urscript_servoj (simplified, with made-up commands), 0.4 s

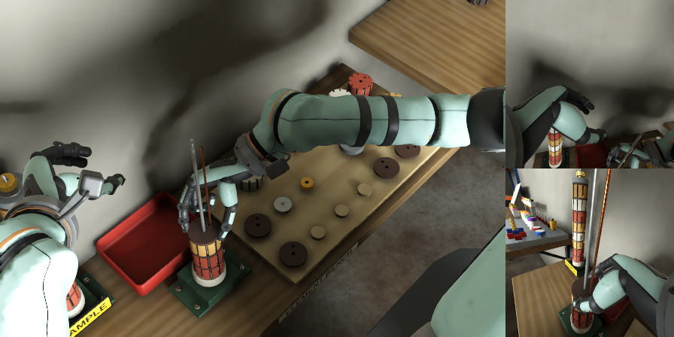R joints 40 22 -43 94 70 -59 50, 455 63 145, -29 56 -78, 88 48 2, 24, tips 13 13 104, 13 63 106, 6 37 54. L joints 27 45 4 126 91 -85 91, 469 181 381, 8 -81 -57, -100 -9 -1, 40, tips 13 -13 104, 18 -65 105, 4 -66 105. Torso joints 267. Base. Camera 32 378 949, 44 -43 -79, -71 -70 -2
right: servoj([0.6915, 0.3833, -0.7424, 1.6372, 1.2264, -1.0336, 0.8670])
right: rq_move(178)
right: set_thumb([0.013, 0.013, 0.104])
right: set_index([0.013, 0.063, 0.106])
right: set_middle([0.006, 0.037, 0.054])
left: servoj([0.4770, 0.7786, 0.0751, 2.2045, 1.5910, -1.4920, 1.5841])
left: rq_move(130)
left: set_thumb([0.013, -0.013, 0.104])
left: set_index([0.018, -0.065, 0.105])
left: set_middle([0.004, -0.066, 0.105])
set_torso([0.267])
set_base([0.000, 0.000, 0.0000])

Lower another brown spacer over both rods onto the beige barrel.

right: servoj([0.6914, 0.3873, -0.7409, 1.6362, 1.2319, -1.0324, 0.8624])
right: rq_move(170)
right: set_thumb([0.013, 0.012, 0.104])
right: set_index([0.013, 0.066, 0.106])
left: rq_move(128)
left: set_thumb([0.012, -0.013, 0.104])
